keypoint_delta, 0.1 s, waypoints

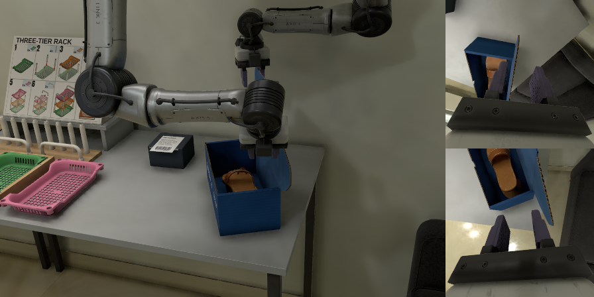R 65 443 911, 3 80 60, 100 1 -6, 38. L 69 436 1363, 0 100 0, 99 0 14, 38. Base. Camera 712, -2 43 90, 100 5 0

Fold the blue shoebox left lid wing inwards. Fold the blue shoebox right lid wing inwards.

R526507478493494505493494511 L501500500500500500500500500 B500500500
